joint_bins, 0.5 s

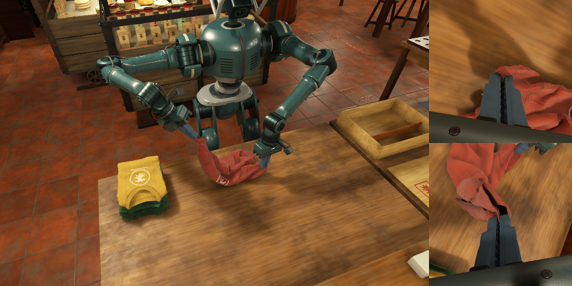R joints 118 80 -110 107 -57 70 -117, 434 -299 1069, 19 56 -80, 59 59 56, 2. L joints 98 5 -121 80 -77 54 83, 486 -31 868, 7 -12 -99, 21 -97 13, 3. Torso joints 401. Base. Camera 1132 -439 1691, -70 22 -68, 31 95 -2

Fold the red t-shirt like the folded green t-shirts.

131 122 134 128 127 130 122 0 148 184 147 175 130 121 64 5 128 128 128 128
